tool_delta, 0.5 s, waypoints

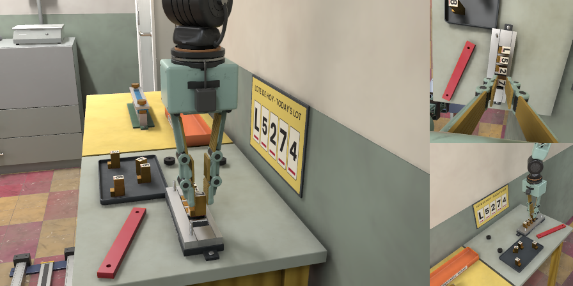R -27 361 710, 0 100 0, 97 0 26, 21. Camera 443, 0 35 94, 100 0 0

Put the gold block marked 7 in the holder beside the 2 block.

R500500512500500500496
